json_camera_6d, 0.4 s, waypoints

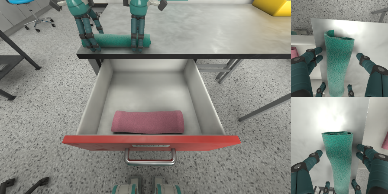R -31 -227 398, -10 49 87, 0 87 -49, 87, tips 0 -53 146, 12 51 147, -12 52 147. L -187 -229 401, 11 48 87, -1 -87 49, 87, tips 0 53 146, 12 -51 147, -12 -52 147. Base. Head 0 56. Camera 1027, 0 -56 -83
{"right": {"position": [-0.031, -0.227, 0.398], "rotation": [0.995, 0.051, 0.088, -0.001, 0.872, -0.489], "gripper": 0.087, "thumb": [0.000, -0.053, 0.146], "index": [0.012, 0.051, 0.147], "middle": [-0.012, 0.052, 0.147]}, "left": {"position": [-0.187, -0.229, 0.401], "rotation": [-0.994, 0.060, 0.093, -0.007, -0.873, 0.488], "gripper": 0.087, "thumb": [0.000, 0.053, 0.146], "index": [0.012, -0.051, 0.147], "middle": [-0.012, -0.052, 0.147]}, "base": [0.000, 0.000, 0.000], "head": [0.001, 0.978]}

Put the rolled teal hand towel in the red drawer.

{"right": {"position": [-0.031, -0.227, 0.399], "rotation": [0.995, 0.051, 0.088, -0.002, 0.873, -0.488], "gripper": 0.060, "thumb": [0.000, -0.039, 0.146], "index": [0.012, 0.037, 0.147], "middle": [-0.012, 0.036, 0.147]}, "left": {"position": [-0.187, -0.229, 0.400], "rotation": [-0.994, 0.060, 0.093, -0.007, -0.873, 0.487], "gripper": 0.060, "thumb": [0.000, 0.039, 0.146], "index": [0.012, -0.037, 0.147], "middle": [-0.012, -0.036, 0.147]}, "base": [0.000, 0.000, 0.000], "head": [0.002, 0.977]}
